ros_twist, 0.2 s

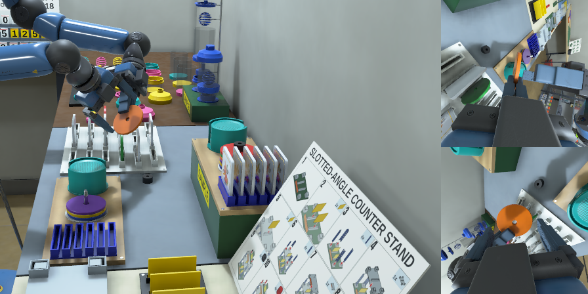R 491 -150 176, 55 43 -72, -57 -44 -70, 94. L 508 -102 163, -18 -77 -61, -55 -44 71, 7. Base. Camera 463 -1539 630, 19 91 -37, 98 -19 5

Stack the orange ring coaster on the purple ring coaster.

right_twist: {linear: {x: 0.016, y: 0.021, z: -0.015}, angular: {x: 0.02, y: -0.03, z: 0.02}}
right_gripper: {position: 0.094}
left_twist: {linear: {x: -0.008, y: -0.004, z: 0.010}, angular: {x: 0.00, y: 0.00, z: 0.00}}
left_gripper: {position: 0.000}
cmd_vel: {linear: {x: 0.000, y: 0.000}, angular: {z: 0.00}}
